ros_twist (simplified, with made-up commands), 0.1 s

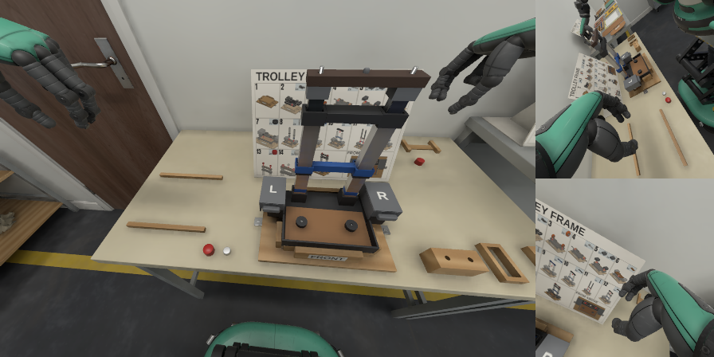R 559 -304 1032, 1 18 -98, 100 0 1, 38, tips 15 20 124, 24 73 125, 7 74 125, -10 40 66, -21 39 59. L 408 335 1061, 0 0 -100, -17 99 0, 38, tips 15 -20 125, 24 -73 125, 7 -74 126, -10 -40 66, -21 -39 60. Base. Head 5 35. Camera 191 8 1194, 66 7 -75, 9 -100 -2

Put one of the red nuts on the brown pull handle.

right_twist: {linear: {x: 0.069, y: -0.158, z: -0.163}, angular: {x: -0.28, y: 0.00, z: 0.03}}
right_gripper: {position: 0.038}
right_thumb: {thumb_x: 0.000, thumb_y: 0.000, thumb_z: 0.000}
right_index: {index_x: 0.000, index_y: 0.000, index_z: 0.000}
right_middle: {middle_x: 0.000, middle_y: 0.000, middle_z: 0.000}
right_ring: {ring_x: 0.000, ring_y: 0.000, ring_z: 0.000}
right_little: {little_x: 0.000, little_y: 0.000, little_z: 0.000}
left_twist: {linear: {x: 0.000, y: 0.000, z: 0.000}, angular: {x: 0.00, y: 0.00, z: 0.00}}
left_gripper: {position: 0.038}
left_thumb: {thumb_x: 0.000, thumb_y: 0.000, thumb_z: 0.000}
left_index: {index_x: 0.000, index_y: 0.000, index_z: 0.000}
left_middle: {middle_x: 0.000, middle_y: 0.000, middle_z: 0.000}
left_ring: {ring_x: 0.000, ring_y: 0.000, ring_z: 0.000}
left_little: {little_x: 0.000, little_y: 0.000, little_z: 0.000}
cmd_vel: {linear: {x: 0.000, y: 0.000}, angular: {z: 0.00}}
head: {pan: 0.00, tilt: 0.00}
